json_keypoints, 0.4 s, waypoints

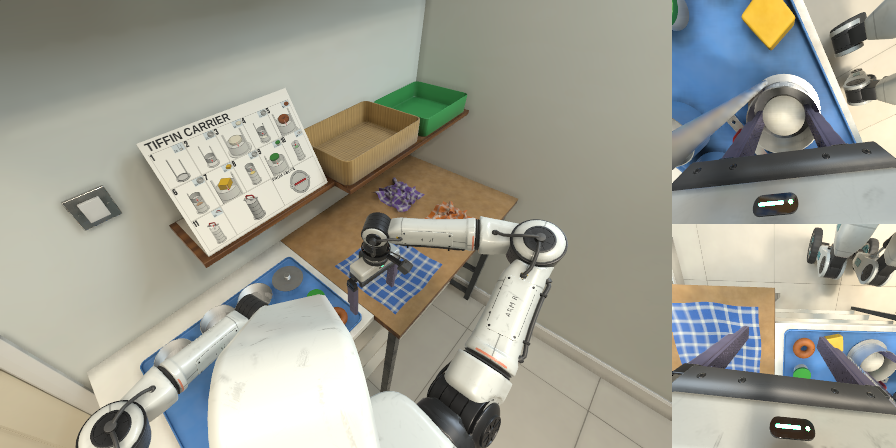R 379 -363 157, 0 0 -100, 0 100 0, 128. L 468 -64 27, 0 0 -100, -96 28 0, 73. Base. Camera 38 -4 900, 59 -43 -69, -62 -78 -5
{"right": {"points": [378.9, -363.4, 276.7, 379.1, -437.1, 156.4, 379.4, -289.1, 156.9]}, "left": {"points": [467.7, -63.9, 147.3, 423.4, -50.9, 27.2, 512.7, -76.8, 27.5]}, "base": [0.0, 0.0, 0.000]}

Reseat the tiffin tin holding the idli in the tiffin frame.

{"right": {"points": [378.8, -363.7, 276.6, 379.0, -437.3, 156.4, 379.3, -289.3, 156.8]}, "left": {"points": [467.7, -63.9, 150.7, 419.5, -49.7, 30.5, 516.5, -77.9, 30.8]}}
